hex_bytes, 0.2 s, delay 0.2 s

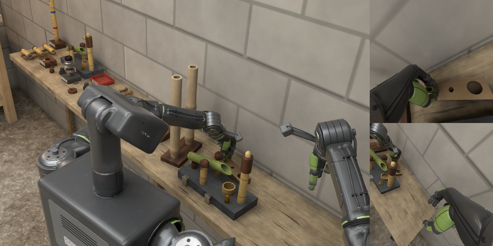R 364 660 798, -2 100 -3, 43 4 90, 46, tips 15 16 124, 24 77 125, 6 77 125, -10 40 66, -22 39 60. L 199 919 1233, 1 100 0, -61 1 -79, 10, tips 15 -29 124, 24 -52 126, 6 -54 125, -10 -41 64, -21 -39 58. Base. Camera 971, 2 53 85, 100 -4 0

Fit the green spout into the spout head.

80080080080080080085F80080080080080080080080080080080080080080080080780074B800800800FFF8008008008008008008008008008017FA7F37FD7FB7EB800800800
